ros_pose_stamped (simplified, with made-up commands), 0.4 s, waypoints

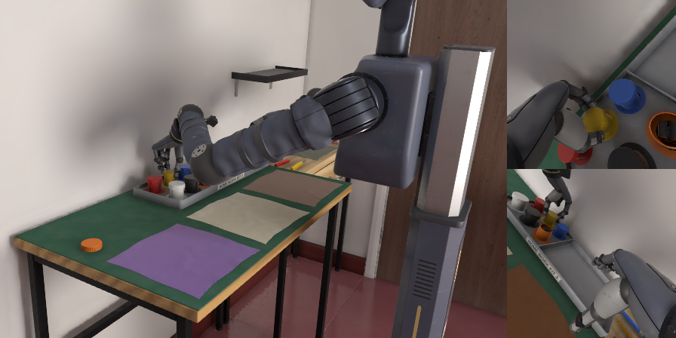R 495 -283 123, 27 12 -96, 87 41 30, 96, tips 15 -12 123, 21 106 124, 4 106 125, -13 107 122, -28 104 102. L 673 2 58, 3 1 -100, -97 25 -2, 37, tips 15 -19 124, 24 -70 125, 6 -72 125, -10 -43 56, -22 -42 51. Base. Camera -226 1129 541, 45 -84 -31, -87 -49 5
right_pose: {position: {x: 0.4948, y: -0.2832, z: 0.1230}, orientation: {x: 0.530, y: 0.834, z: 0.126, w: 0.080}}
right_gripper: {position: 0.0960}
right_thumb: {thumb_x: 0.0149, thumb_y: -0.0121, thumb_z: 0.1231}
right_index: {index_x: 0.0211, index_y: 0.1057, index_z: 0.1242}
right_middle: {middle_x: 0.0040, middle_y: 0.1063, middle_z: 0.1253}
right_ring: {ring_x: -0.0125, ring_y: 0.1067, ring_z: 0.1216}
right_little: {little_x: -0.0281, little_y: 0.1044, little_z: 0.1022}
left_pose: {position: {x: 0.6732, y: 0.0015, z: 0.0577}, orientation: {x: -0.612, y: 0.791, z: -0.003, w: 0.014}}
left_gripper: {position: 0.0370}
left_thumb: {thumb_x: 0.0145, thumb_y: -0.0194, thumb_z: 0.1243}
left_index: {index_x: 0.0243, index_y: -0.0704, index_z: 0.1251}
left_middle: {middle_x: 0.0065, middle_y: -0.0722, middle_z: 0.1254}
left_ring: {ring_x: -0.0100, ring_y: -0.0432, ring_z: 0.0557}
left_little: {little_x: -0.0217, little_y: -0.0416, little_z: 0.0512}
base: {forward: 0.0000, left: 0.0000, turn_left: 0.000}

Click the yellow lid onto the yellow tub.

right_pose: {position: {x: 0.4963, y: -0.2832, z: 0.1222}, orientation: {x: 0.531, y: 0.835, z: 0.125, w: 0.079}}
right_thumb: {thumb_x: 0.0149, thumb_y: -0.0120, thumb_z: 0.1231}
left_pose: {position: {x: 0.6731, y: 0.0024, z: 0.0524}, orientation: {x: -0.612, y: 0.791, z: 0.001, w: 0.011}}
left_gripper: {position: 0.0219}
left_thumb: {thumb_x: 0.0204, thumb_y: -0.0594, thumb_z: 0.1103}
left_index: {index_x: 0.0208, index_y: -0.0494, index_z: 0.1184}
left_middle: {middle_x: 0.0058, middle_y: -0.0538, middle_z: 0.1191}
left_ring: {ring_x: -0.0104, ring_y: -0.0427, ring_z: 0.0559}
left_little: {little_x: -0.0213, little_y: -0.0416, little_z: 0.0512}
